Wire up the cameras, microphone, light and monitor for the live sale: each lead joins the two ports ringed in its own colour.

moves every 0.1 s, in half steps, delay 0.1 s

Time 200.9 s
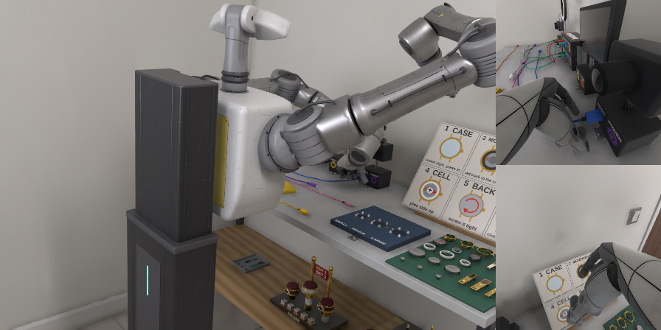C519 R640568619506581558599500489022t515524622i517577624m507547580r489544571e618528507 L607661688542584533562500421017t516473622i517425623m507453580r489456571e534582684

hold
L493488496
L483468488
L472450482500502500500
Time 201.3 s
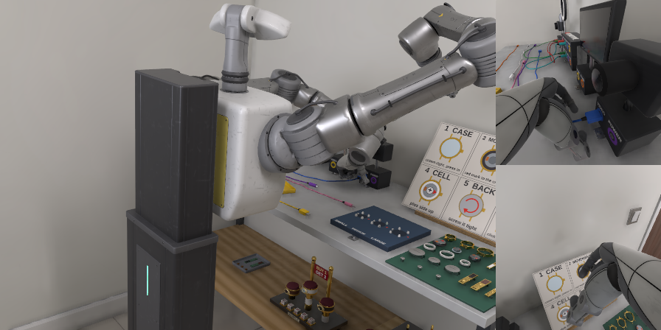C519 R640568620506581558599500489022t515524622i517577624m507547580r489544571e618528507 L607659688542584533562500421022t515476622i517422623m507453580r489457571e533580685

L464438481500506500500
L458436486500516500500
L458436494501526498500
L458444500501534498500
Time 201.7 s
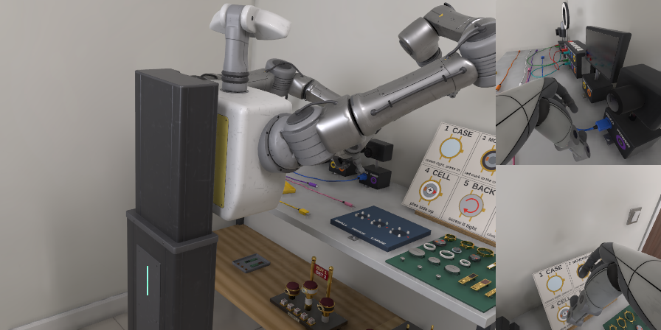C519 R640568619506581558599500489022t515524622i517577624m507547580r489544571e618528507 L599645684547584529552500415022t515476622i517422623m507453580r489457571e525570691

L458452505500536500500
L458466505500538500500
L458482505500536500500
L459494503501536498500
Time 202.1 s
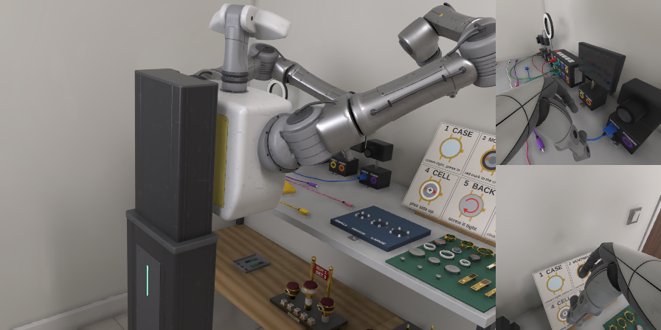C519 R640568620506581558599500489022t515524622i517577624m507547580r489544571e618528507 L591638684552583517531500405022t515476622i517422623m507453580r489457571e510561699

L461500504501536498500
L461504504500538500500
L458506505500538500500
L459506503499536497500
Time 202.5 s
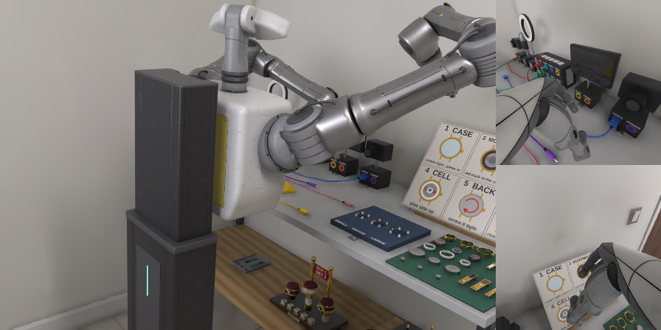C519 R640568620506581558599500489022t515524622i517577624m507547580r489544571e618528507 L584638685556583503504501400022t515476622i517422623m507453580r489457571e494559705

L459506503499536497500
L459506503498538499500
L461506504498538499500
L461506504499536497500
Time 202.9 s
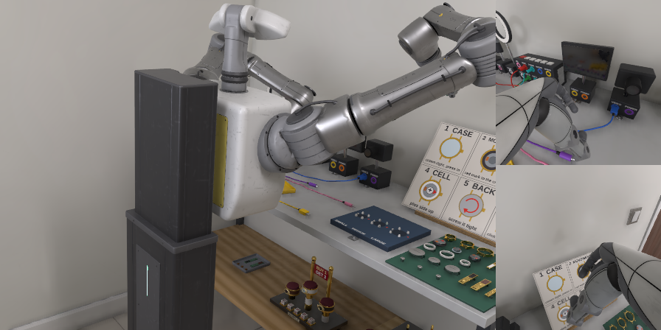C519 R640568620506581558599500489022t515524622i517577624m507547580r489544571e618528507 L575640685555583487477500403022t515476622i517422623m507453580r489457571e476558708

L461506504499536497500
L461510502501536498500
L463520502500536500500
L465538503498534499500
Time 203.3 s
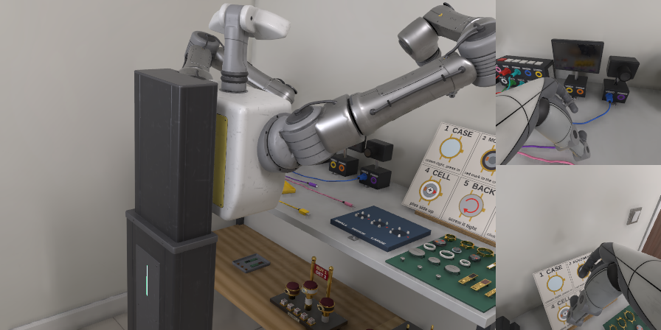C519 R640568620506581558599500489022t515524622i517577624m507547580r489544571e618528507 L567642685551582473452501412022t515476622i517422623m507453580r489457571e461558708

L467554504498532499500
L470560502498528499500
L474554502498524499500
L483536501499516497500
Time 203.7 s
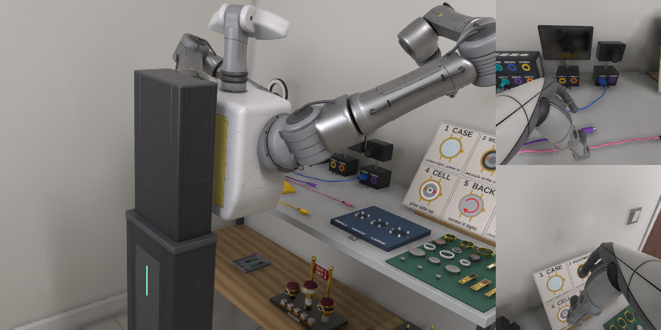C519 R640568620506581558599500489022t515524622i517577624m507547580r489544571e619528507 L560655685543581461432500426022t515476622i517422623m507453580r489457571e455563708

hold
L498502499
hold
hold
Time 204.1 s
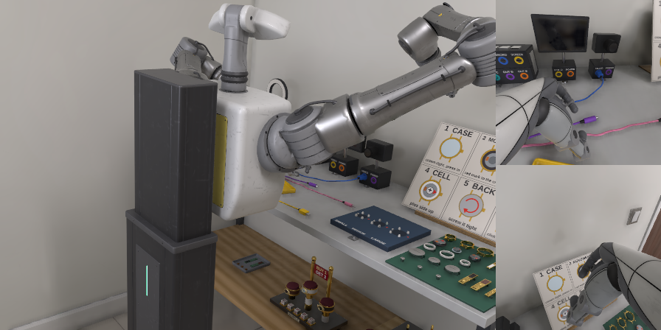C519 R640568620507581558599500489022t515524622i517577624m507547580r489544571e619528507 L559657685542581459430500429022t515476622i517422623m507453580r489457571e455564709

hold
L510502497t500498500i500501500e509516503
L519508494t501495500i501505500e519522506
L523512493t501495500e523522508
L523510495502498501500t501495500i501505500e525520506
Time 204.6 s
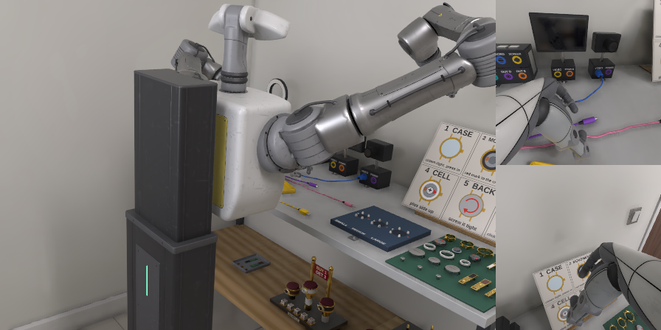C519 R640568620507581558599500489022t515524622i517577624m507547580r489544571e618528507 L562658685542581459430500429018t516473622i518425623m507453580r489457571e457567709

L521510494t500499500i499500500e521522505
L519512494t501491498i501509497m500500498r500500499
L516516495500500500500t500499500i500501500m500499500r500501500
L514520496t500496499i500504499m500499500r500500499
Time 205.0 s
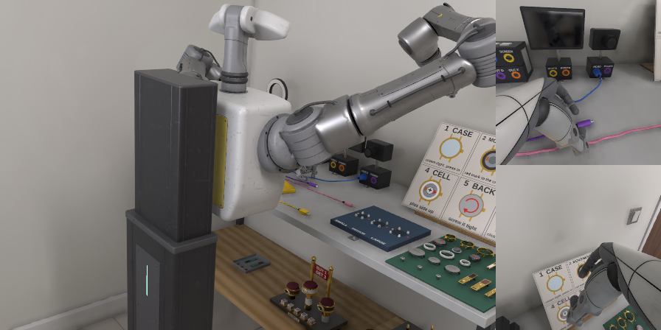C519 R640568620507581558599500489022t515524622i517577624m507547580r489544571e618528507 L566661684542581460431500428008t517467621i518431622m507453579r489457571e461572710

L508524496t500502501i500498502m500500501r500500501
L503524497i500500501e503538503
L499516497
hold
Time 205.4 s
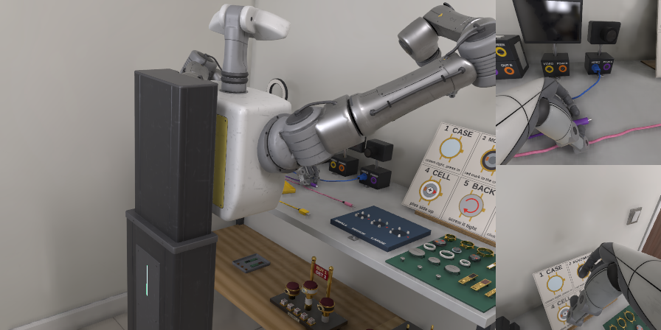C519 R640568620506581558599500489022t515524622i517577624m507547580r489544571e618528507 L568666684542581460431500428009t517468622i518430623m507453580r489457572e462577711

hold
Lt500502501
Lt500500501i500501501
Lt500496501i500504501
Li500505500
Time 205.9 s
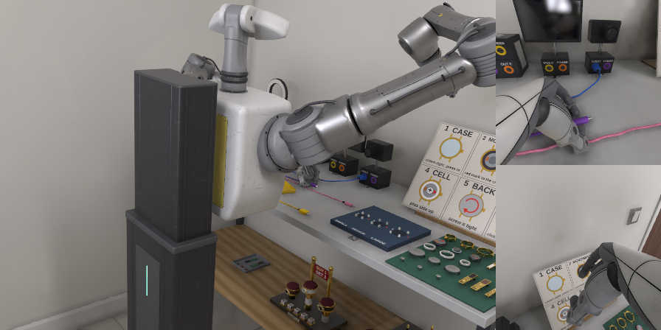C519 R640568620506581558599500489022t515524622i517577624m507547580r489544571e619528507 L568666684542581460431500428009t517467622i518431624m507453580r489457572e462577711

Lt501495500i501505500
Lt501495500i501505500
Li501505500
L500502500t500501500i499500500
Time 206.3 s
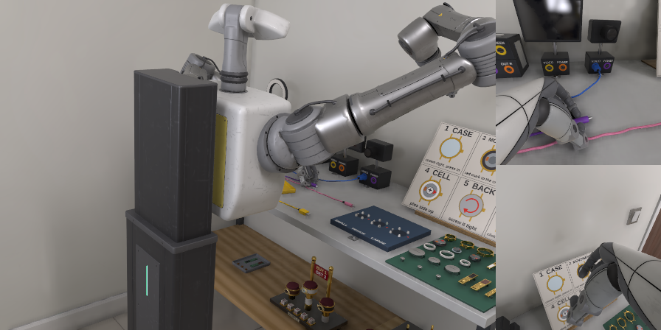C519 R640568620506581558599500489022t515524622i517577624m507547580r489544571e619528507 L568666684542581460431500428001t518462622i519437624m507453580r489457572e462577711

Lt500496499i500505498m500500499r500500499
Lt501491497i501508496m500500497r500500497
Lt501488496i502511495m500500496
L498500499t501489496r500500497
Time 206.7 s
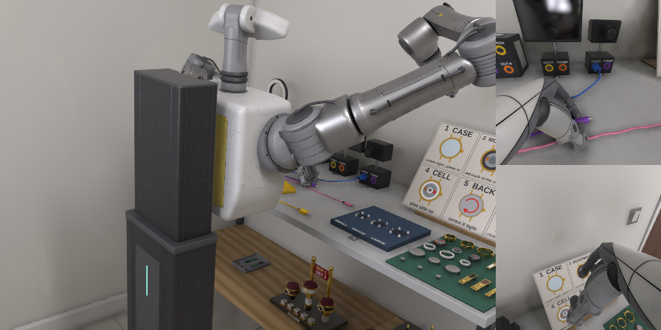C519 R640568620506581558599500489022t515524622i517577624m507547580r489544571e619528507 L568666684542581460431500428000t518461622i519439623m507453578r489457570e462577711

L498494499t501489497m500500497r500500497
L498488499t501490497m500500497r500500497
L499480497t500491497i501508496m500500497r500500497
L499474497t500495498i500505498m500500497r500499497
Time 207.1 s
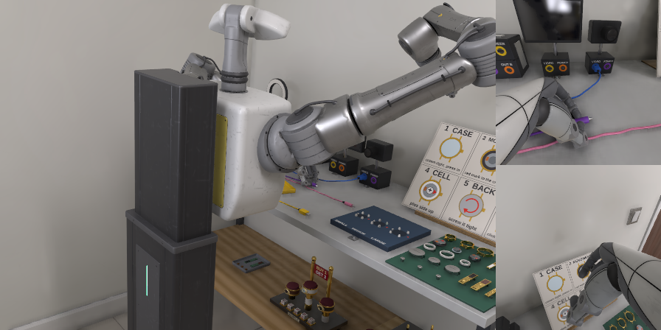C519 R640568620506581558599500489022t515524622i517577624m507547580r489544571e618528507 L568665684542581460431500428000t518461622i519439623m507453573r489457566e461576711

L499470497t500496499i500504499m500500497r500499497
L499470497t500496499i501504498m500500497
L499480497m500499498r500499498
hold
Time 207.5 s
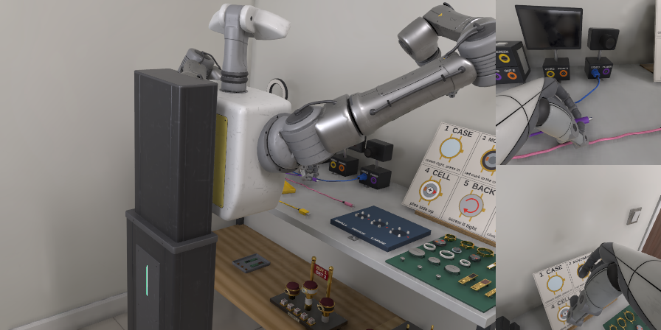C519 R640568620507581558599500489022t515524622i517577624m507547580r489544571e618528507 L568660684542581460431500428000t518461622i519438624m507453570r489456563e460572710

hold
L510486497500492500500t501494498i501506497r500499500
L520470492501482503500t501488495i502511494m500500501
L530460487503474503500t502483493i503516491
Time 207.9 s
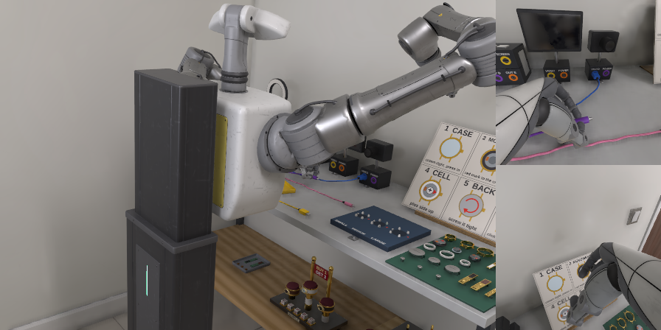C519 R640568620507581558599500489022t515524622i517577624m507547580r489544571e618528507 L569658684543582461434500425000t518461622i519438623m507452570r489454562e462572710

L534456486503470503500t502481492i503518490m500500499r500500499
L535460484501466503500t502478490i504520488
L534466486501466503500t503475488i505523485r500499499
L534478486503466503500t504472485i505526482m500499499e577504497
